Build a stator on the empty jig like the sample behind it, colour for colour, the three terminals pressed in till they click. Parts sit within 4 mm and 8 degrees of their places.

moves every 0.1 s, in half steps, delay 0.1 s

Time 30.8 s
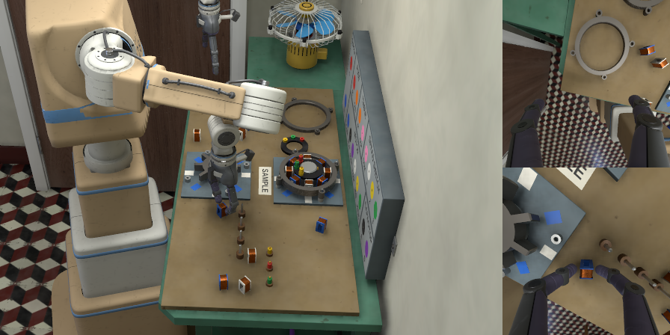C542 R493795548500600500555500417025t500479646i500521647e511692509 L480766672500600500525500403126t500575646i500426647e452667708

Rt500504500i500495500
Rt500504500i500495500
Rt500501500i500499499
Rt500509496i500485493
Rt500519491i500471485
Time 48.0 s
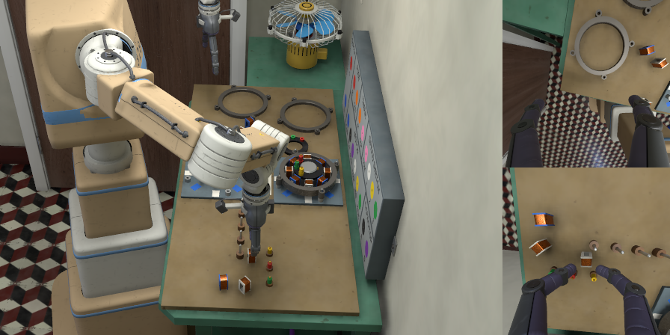C542 R512788510500600500494500600029t500477646i500522646e493688470 L480766672500600500525500403126t500575646i500426647e451668708

R496538502500496500500
R496528502
hold
hold
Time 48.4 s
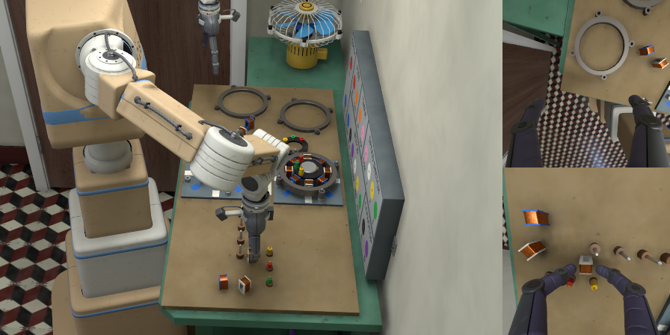C542 R512794510499600500492500600029t500477646i500522646e494692472 L481766672500600500525500403126t500575646i500426647e451668708

hold
hold
Rt500504500i500496500
hold
Ri500496500
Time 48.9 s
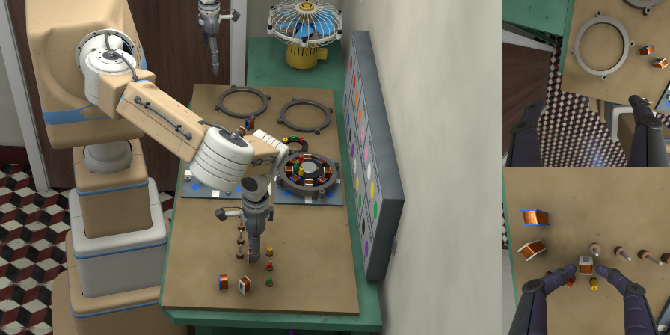C542 R512794510500600500492500600027t500478646i500522646e494692471 L480766672500600500525500403126t500575646i500426647e451668708

Rt500504500i500496500
Ri500496500
Rt500504500i500496500
Rt500504499i500493498
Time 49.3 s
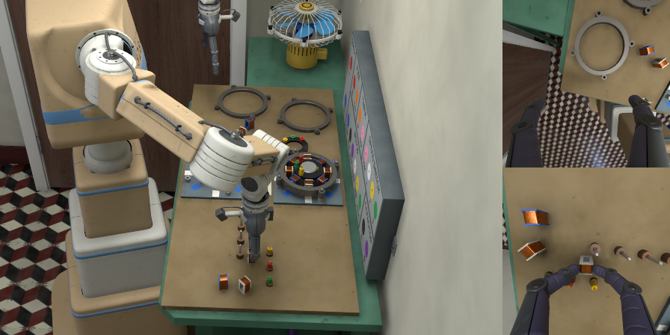C542 R512794510500600500493500600019t500482646i500517647e494692471 L480766672500600500525500403126t500575646i500426647e451668708

Rt500514494i500479490
Rt500523489i500467481
Rt500525487i500465479
R498494501t500525487i500465480
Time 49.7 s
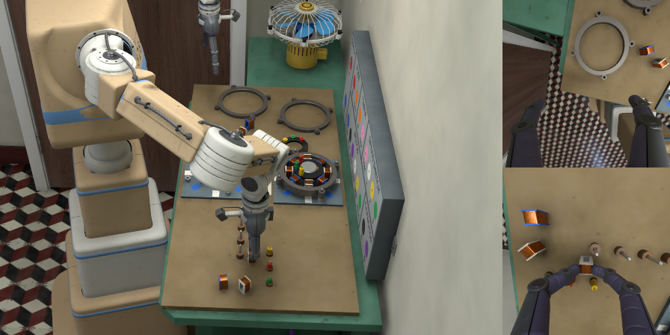C542 R512794510500600500493500600015t500484645i500515646e494692471 L480766672500600500525500403126t500575646i500426647e451668708

R497476504
R498454514e505474502
R496440542500502500500e521468521
R495436574500504500500
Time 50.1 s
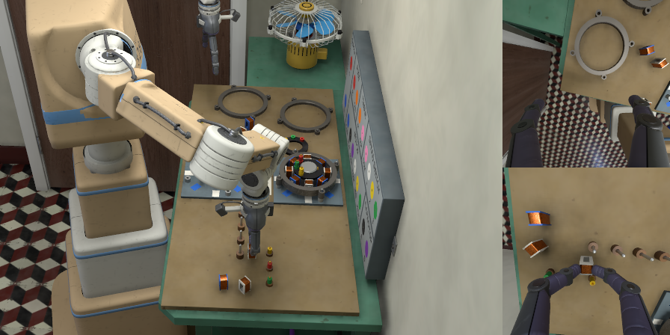C542 R512790511500600500493500600014t500484645i500515645e494689471 L480766672500600500525500403126t500575646i500426647e451667708

R494446599500504500500
R494462617500504500500
R493478624500506500500
R492488627500506500500
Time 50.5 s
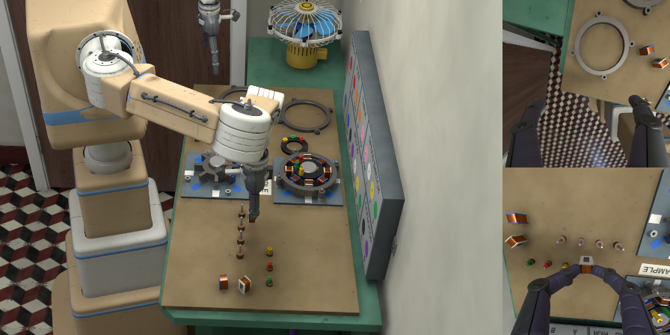C542 R511779532500600500495500600014t500484645i500515645e504685485 L481766672500600500525500403126t500575646i500426647e451668708

R493496624500504500500
R492504623500504500500e522500623
R492514618502506499500e511496629
R495524614502504499500e498510617
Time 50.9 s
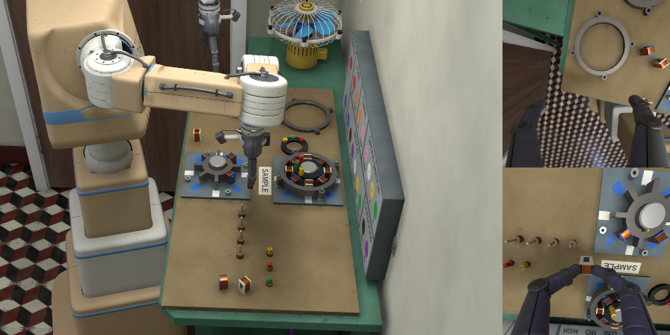C542 R510778559500600499499501600014t500484645i500515645e512685512 L480766672500600500525500403126t500575646i500426647e451668708

R494532595502502499500e489526595
R494538572502502499500e486532579
R496542542502502499500
R499538516
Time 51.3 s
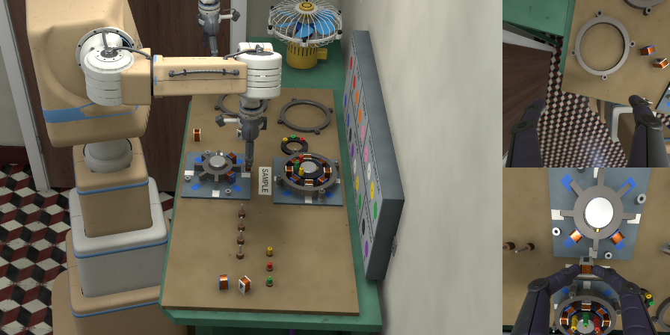C542 R509786581500600499502501600014t500484645i500515645e510689535 L480766672500600500525500403126t500575646i500426647e452667708

R499520503e495526503
R498504496e498514496
hold
hold
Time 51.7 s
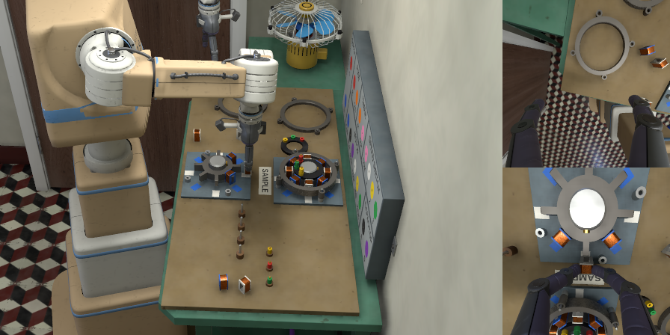C542 R509791583500600500503500600014t500484645i500515645e509694537 L480766672500600500525500403126t500575646i500426647e452667708

hold
hold
R498498496
R499498494
hold
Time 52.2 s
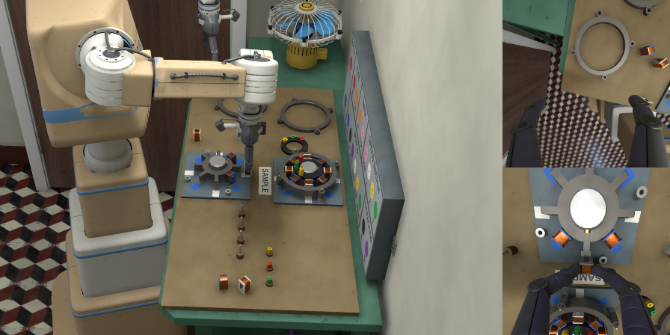C542 R509791583500600500503500600014t500484645i500515645e509694537 L480766672500600500525500403126t500575646i500426647e451667708

hold
hold
R492498497501500502500
R484498499500500504500
R482498500
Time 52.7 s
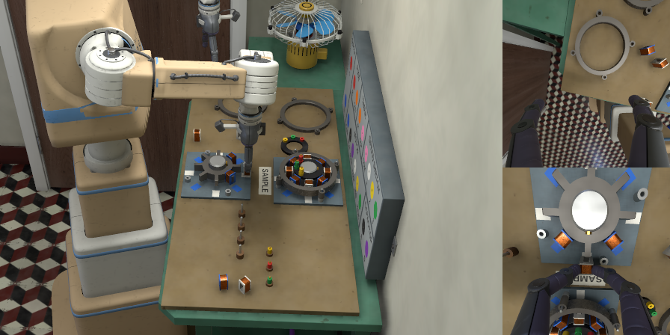C542 R508791583499600500503500600014t500484645i500515645e509694536 L480766672500600500525500403126t500575646i500426647e451667708

R481498498
R479496497
R479496497
R481498498
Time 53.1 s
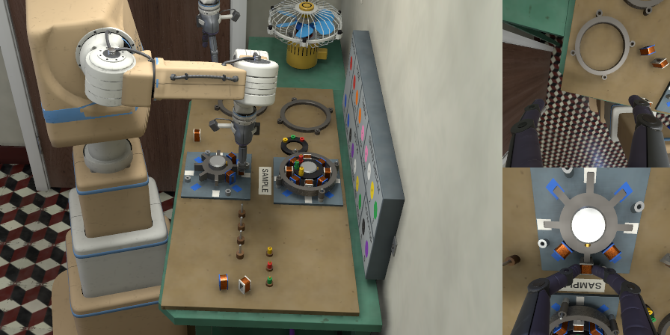C542 R504791583498600500503500600014t500484645i500515645e509695537 L480766672500600500525500403126t500575646i500426647e451667708

R483498497
R487498497
hold
hold
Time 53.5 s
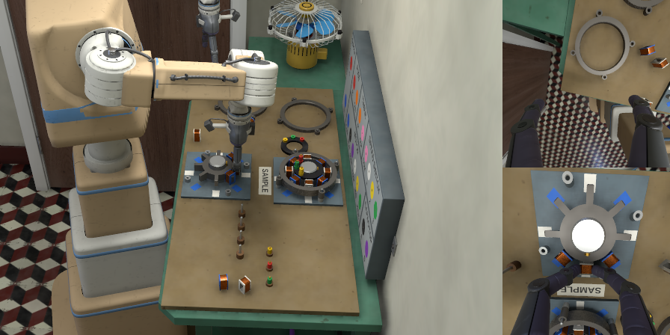C542 R502791583498600500503500600014t500484645i500515645e508696537 L480766672500600500525500403126t500575646i500426647e451667708

hold
R499496498t500513495i500481492
Rt500501500i500499500
Rt500498500i500502500
Rt500496500i500503500
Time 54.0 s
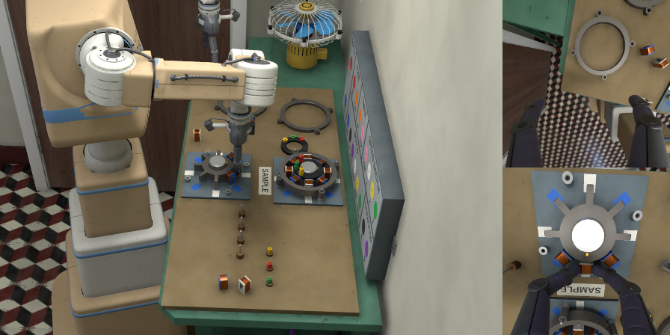C542 R502791583498600500503500600016t500483645i500516646e508696537 L480766672500600500525500403126t500575646i500426647e452667708

Ri500503499
Rt500498500
Rt500498500i500503500
Rt500498500i500503501
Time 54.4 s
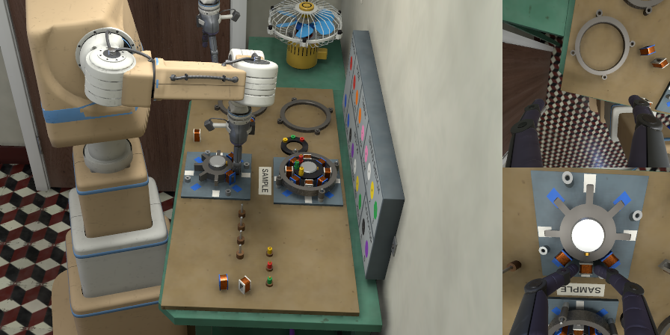C542 R502791583498600500503500600023t500480645i500519645e508696537 L480766672500600500525500403126t500575646i500426647e452667708

R498484496t500498500
R498464496
R499438498e507456496
R497418499i500501500e506424499
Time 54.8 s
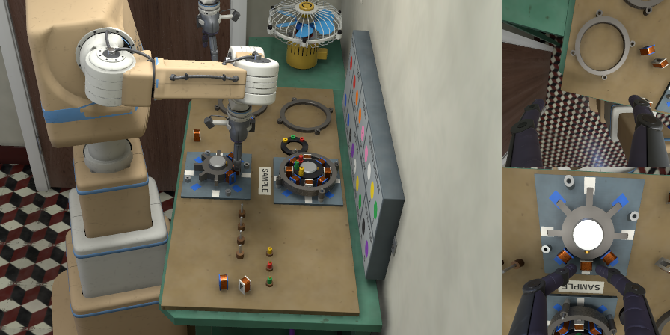C542 R502788583498600500503500600028t500477645i500522646e509693536 L480766672500600500525500403126t500575646i500426647e451667708

R496410497e504408503 Le502504499
R498414496e497418499
R498454496
R498514496
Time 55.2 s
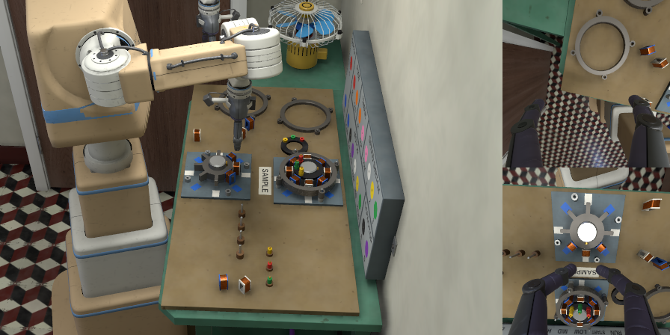C542 R502770583499600500503500600029t500477645i500523646e510676536 L480766672500600500525500403126t500575646i500426647e451668708

R499540498
hold
R499504498
R496498497
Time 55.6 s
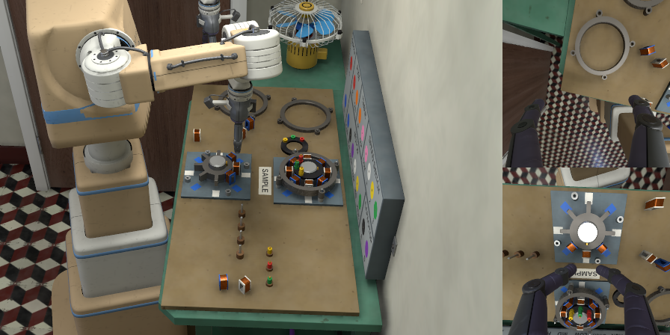C542 R502774583498600500503500600029t500477645i500523646e510679537 L481766672500600500525500403126t500575646i500426647e451668708

hold
B499497497
B492487486
B484475474
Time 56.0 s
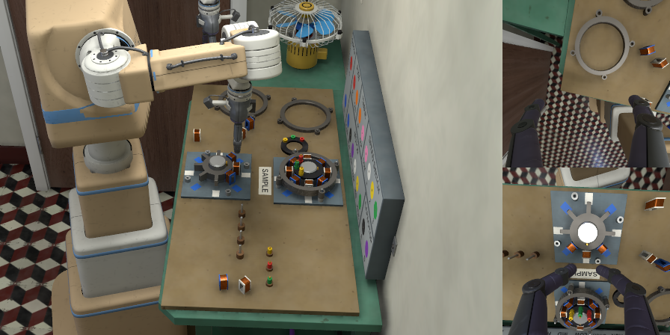C542 R502774583498600500503500600029t500477645i500523646e509679536 L481766672500600500525500403126t500575646i500426647e452668707

B478467465
B476465462
B479470467
B487480478
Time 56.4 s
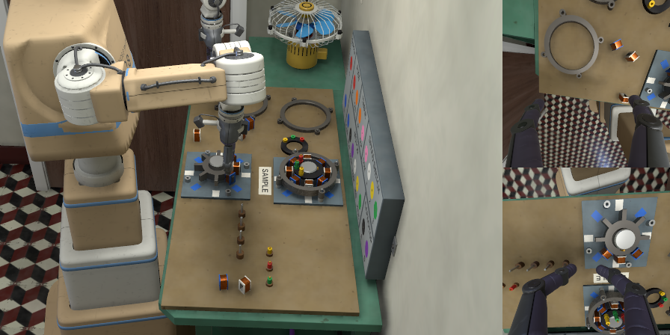C542 R496774558498600500513500599029t500477645i500523646e499679511 L483765649500600500515500401126t500575646i500426647e458668688

hold
hold
hold
hold
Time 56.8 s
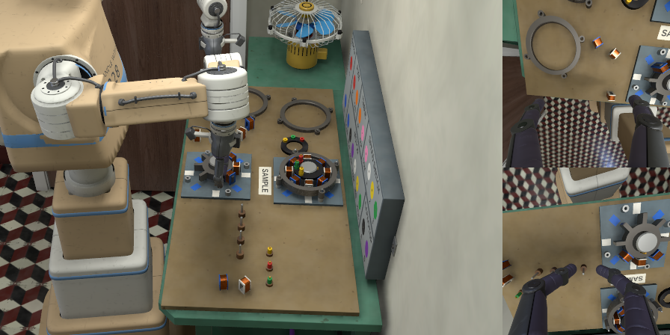C542 R493774551498600500516500599029t500477645i500523646e494679504 L484766642500600500512500401126t500575646i500426647e460668682

hold
hold
hold
hold
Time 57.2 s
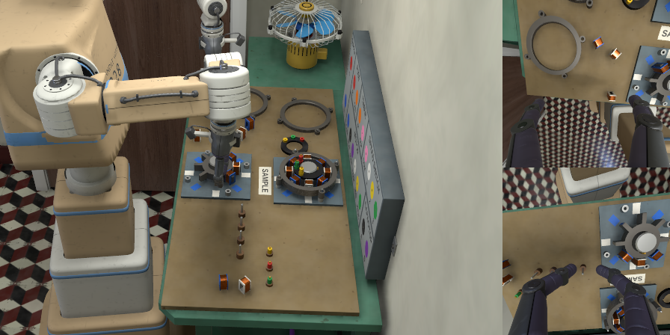C542 R492774551498600500516500599029t500477645i500523646e494679504 L484766642500600500512500401126t500575646i500426647e460668682

R498490479500498500500
R498484452500496500500
R500488424500492500500
R500498406500488500500
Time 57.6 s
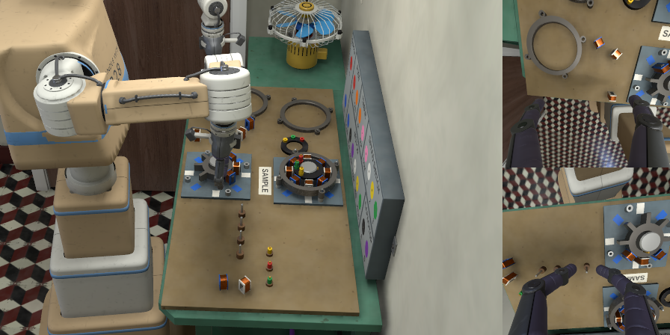C542 R493772546498600500515500599029t500477645i500523646e494678499 L484766643500600500512500401126t500575646i500426647e460668682

R500506393499486498500
R502512387499484498500e482498397
R500518384500482500500e472504395
R499522386500482500500e465506399
